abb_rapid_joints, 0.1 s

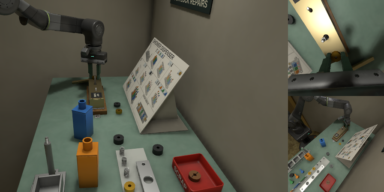R joints -42 55 47 0 78 155, 595 402 84, 0 0 -100, -92 39 0, 25. Torso joints 409. Camera 551 -613 498, 25 86 -45, 97 -24 8
MoveAbsJ [-42.4,54.5,47.1,0.0,78.2,155.1], vmax, fine, tool0;
g_MoveTo 25.1;
Set_torso [409.2];

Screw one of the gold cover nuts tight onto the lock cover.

MoveAbsJ [-42.5,54.6,46.9,-0.1,78.4,166.2], vmax, fine, tool0;
g_MoveTo 37.1;
